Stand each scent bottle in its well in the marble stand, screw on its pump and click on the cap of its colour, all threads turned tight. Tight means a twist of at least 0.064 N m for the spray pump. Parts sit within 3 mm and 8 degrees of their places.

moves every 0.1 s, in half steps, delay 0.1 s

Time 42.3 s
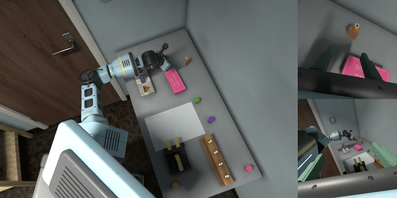C568 R498680209495506600600502505110e469738119 L506766417552577537559500419063e403722367

L557508522500488500500e567468519
L532506512500492500500
L512504505
hold
L500502500
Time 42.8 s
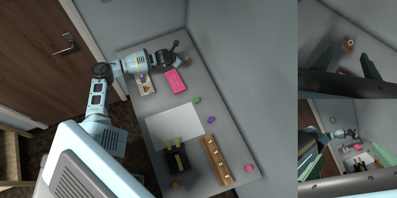C568 R498680209495506600600502505110e468738119 L517768421549577541565499424063e419716371

hold
L501502502500500500497
L504510505
L512522508502498499495
L523538514
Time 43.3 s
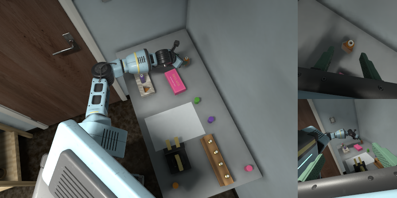C568 R498680209495506600600502505110e468737119 L518769421549577541565499424060e420716372

L528548520500498500496
L527550522
L523544520
L514528517
L505514512500500500474
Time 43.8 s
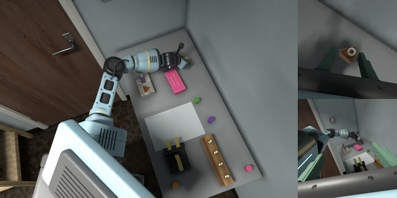C568 R498680209495506600600502505110e468737119 L526781427549576542566500425051e434708373

L500508506
hold
hold
hold
hold
L499494498
